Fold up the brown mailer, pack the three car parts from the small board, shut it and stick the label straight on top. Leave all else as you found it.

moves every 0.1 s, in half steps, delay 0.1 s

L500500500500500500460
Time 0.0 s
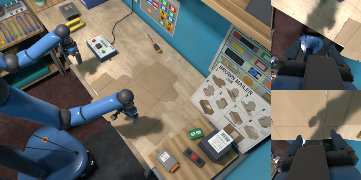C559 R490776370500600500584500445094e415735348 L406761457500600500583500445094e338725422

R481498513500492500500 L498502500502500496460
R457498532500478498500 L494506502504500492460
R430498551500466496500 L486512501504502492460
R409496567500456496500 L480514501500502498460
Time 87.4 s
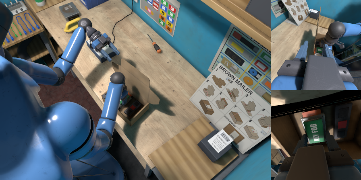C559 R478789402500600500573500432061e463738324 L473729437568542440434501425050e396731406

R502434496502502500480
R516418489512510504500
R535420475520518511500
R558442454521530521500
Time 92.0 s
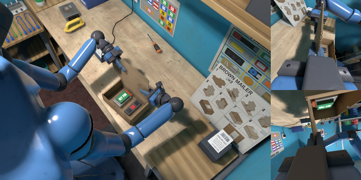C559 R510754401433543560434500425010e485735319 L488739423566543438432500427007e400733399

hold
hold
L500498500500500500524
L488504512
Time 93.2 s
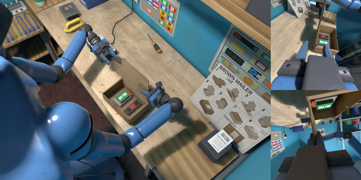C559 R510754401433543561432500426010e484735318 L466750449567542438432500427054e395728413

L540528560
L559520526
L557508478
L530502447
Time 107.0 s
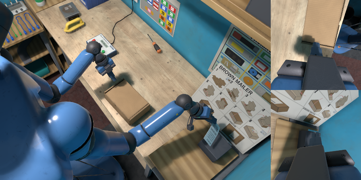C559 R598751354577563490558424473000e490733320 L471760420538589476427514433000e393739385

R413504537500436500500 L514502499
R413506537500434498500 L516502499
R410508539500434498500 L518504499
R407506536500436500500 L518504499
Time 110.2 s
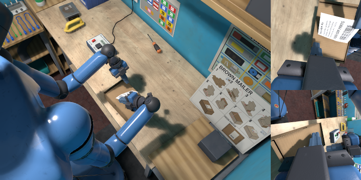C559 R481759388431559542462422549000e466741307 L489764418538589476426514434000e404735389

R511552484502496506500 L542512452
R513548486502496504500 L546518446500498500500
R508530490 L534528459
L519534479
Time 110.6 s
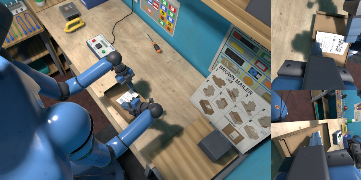C559 R483770385427556540464419547000e466741307 L498767408538589476426514434000e406735386

R498500500500500500500 L506530492
L498522498
L498516500
R500500500500500500511 L500512500
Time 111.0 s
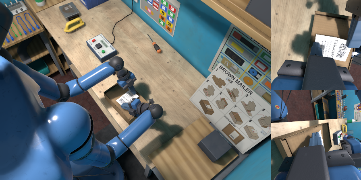C559 R483771385427556540464419547000e467741307 L499773406538589476427514434000e406735385

R502498500 L500510500
R502496500
R502496500
hold
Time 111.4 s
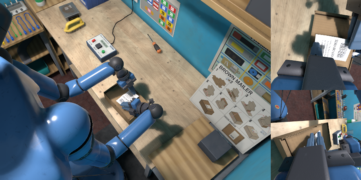C559 R483770385427556540464419546011e467741307 L499774406539589476427514433000e406735385

hold
R504498496500502500500
R519498481500512500500
R536498461500524500519
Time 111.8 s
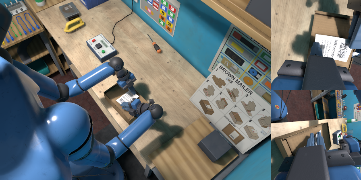C559 R484770383429556543466419548011e466741306 L499774406539589476427514434000e406735385

R546490450500530500500
R550478446502532498500
R554472446502532498500
R554470448502534498500 L500506500500500500534
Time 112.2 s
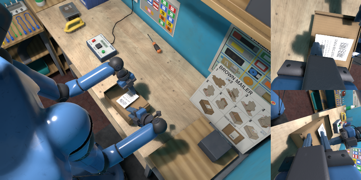C559 R495766371442556560477419554030e459742299 L499774406539589476427514434000e406735385

R550472450504534496500 L500494500
R544476456504530496500 L496482496500500504500
R525484475502518498500 L475482467499498520500
R506494492 L454494440497498534500
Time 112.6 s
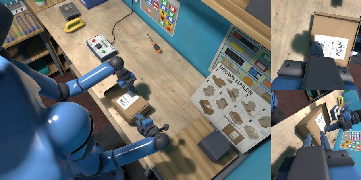C559 R504761362457555572487418555030e454742297 L497771403533591476426509433018e407735384

L462508448497500524500
R500500500 L479516473
L490522492
L496524500500500502500
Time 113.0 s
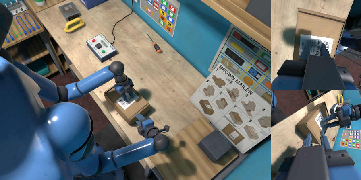C559 R504760362457555572487418555030e454742297 L491774396523594475426501433034e405736381

L498516502
L498514500
L496500498
L492486494
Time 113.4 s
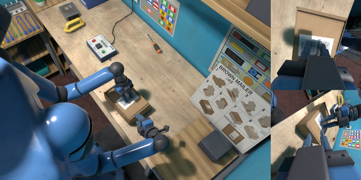C559 R504761362457555572487418555030e454742297 L491774396523594476426501433034e405736381

L485486485
L475498479
L481514483
L492524492
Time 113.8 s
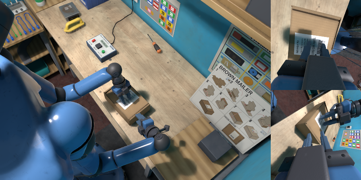C559 R504760362457555572487418555030e454742298 L487774393523594475426500433034e401738379

L500518498
hold
hold
hold
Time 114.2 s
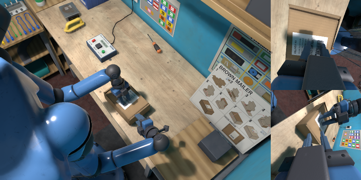C559 R504760362457555572487418555030e454741297 L487774393524594476426502433034e401738379

hold
hold
R504500502
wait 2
R504500502
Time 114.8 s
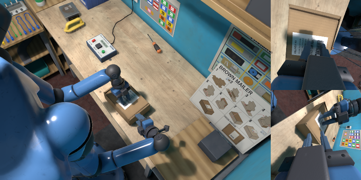C559 R504760362457555572487418555030e454742298 L487774393524594476426502433034e401738379

hold
hold
R502502502 L494482504496500502526
L481450513498500500500
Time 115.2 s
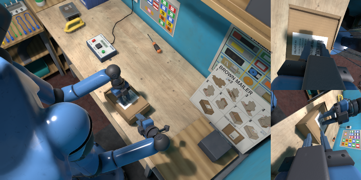C559 R505760362457555572487418555030e454742298 L486773393523594476426501433034e401738379

L454440540500500492500
L423452565501502486500
L407460576501502482500
L407462578503500482500
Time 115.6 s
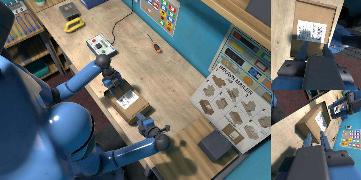C559 R505761362457555572487418555030e454742298 L475763403530592476426507433057e395739379

L421468569505498482500
L440476554505496484500
L467488531504498490500
L492496510
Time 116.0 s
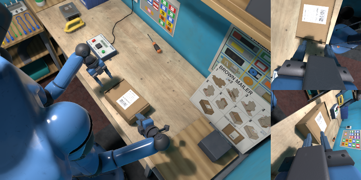C559 R505760362457555572487418555030e454742298 L459756417543588479429519432060e384741377

hold
hold
hold
hold
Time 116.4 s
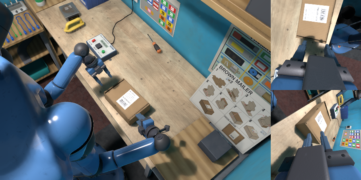C559 R505761362457555572487418555030e454742298 L459756417543588480429519432060e384741377

hold
hold
hold
hold
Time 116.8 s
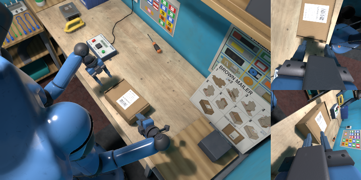C559 R505761362457555572487418555030e454742298 L459756417543588480429519432060e384741378

hold
hold
hold
hold
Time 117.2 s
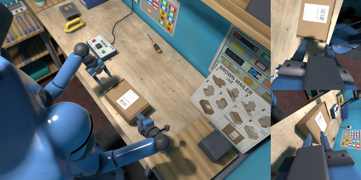C559 R505761362457555572487418555030e454742298 L459756417543588480429519432060e384741378

done
